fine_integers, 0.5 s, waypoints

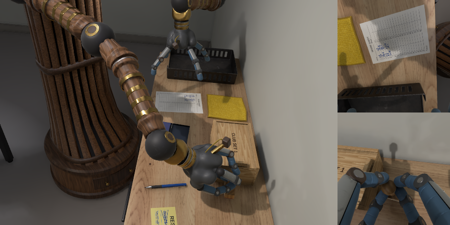R 1043 -39 88, 44 67 -60, 32 -74 -59, 19, tips 0 -26 178, 14 0 178, 1 12 178, -29 0 178. L 530 216 140, 14 -1 -99, -18 -98 -1, 195, tips 0 137 159, 138 0 162, 0 -138 162, -138 0 162. Camera 1329 -592 816, -56 53 -63, 65 76 6
104329,-3875,8794,-23032,-1740,-7114,1907,0,-2629,17808,1419,1,17768,132,1238,17775,-2872,-42,17831,52986,21617,14033,-31191,2823,-2181,19540,0,13658,15868,13808,14,16164,0,-13760,16184,-13791,2,16167

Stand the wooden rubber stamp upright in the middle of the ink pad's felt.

98525,-7622,12470,-23135,-1744,-7054,451,0,-1580,17308,112,-102,17063,-271,-269,16873,-1027,-42,16942,52908,21675,14071,-31195,2822,-2193,19540,0,13651,15872,13863,33,16143,-1,-13830,16194,-13795,2,16153
